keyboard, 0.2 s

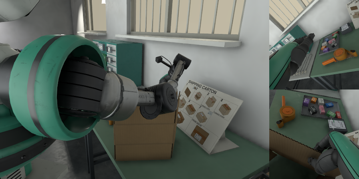R 131 327 885, -32 93 -19, -9 17 98, 0, tips 16 34 122, 21 46 124, 5 46 125, -12 46 122, -27 49 109. L -439 226 914, 29 91 31, -60 42 -68, 30, tips 56 -104 75, 27 -143 98, 5 -153 102, -18 -145 98, -40 -123 85. Base. Camera 574, 0 31 95, 100 -1 0

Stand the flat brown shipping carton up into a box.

R> f2 w1 L> x1 index 0 1 1
